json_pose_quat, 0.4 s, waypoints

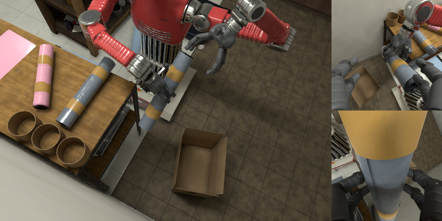R 484 242 923, -24 39 -89, 40 87 28, 61, tips 19 -39 146, 18 38 146, -18 40 146, -18 -40 146. L 401 336 1136, 60 -35 -72, -46 -89 5, 111, tips 18 64 147, 18 -63 147, -18 -63 147, -18 63 147. Camera 950 414 1851, -39 -13 -91, -45 89 7
{"right": {"position": [0.484, 0.242, 0.923], "rotation": [0.156, -0.180, -0.955, -0.175], "gripper": 0.061, "thumb": [0.019, -0.039, 0.146], "index": [0.018, 0.038, 0.146], "middle": [-0.018, 0.040, 0.146], "ring": [-0.018, -0.040, 0.146]}, "left": {"position": [0.401, 0.336, 1.136], "rotation": [0.109, 0.903, -0.212, 0.358], "gripper": 0.111, "thumb": [0.018, 0.064, 0.147], "index": [0.018, -0.063, 0.147], "middle": [-0.018, -0.063, 0.147], "ring": [-0.018, 0.063, 0.147]}}

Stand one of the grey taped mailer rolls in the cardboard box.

{"right": {"position": [0.461, 0.277, 0.913], "rotation": [0.282, -0.236, -0.907, -0.206], "gripper": 0.047, "thumb": [0.018, -0.004, 0.135], "index": [0.018, -0.012, 0.125], "middle": [-0.018, -0.012, 0.126], "ring": [-0.018, 0.010, 0.126]}, "left": {"position": [0.391, 0.346, 1.139], "rotation": [0.090, 0.921, -0.211, 0.315], "gripper": 0.112, "index": [0.018, -0.064, 0.147], "middle": [-0.018, -0.064, 0.147], "ring": [-0.018, 0.064, 0.147]}}
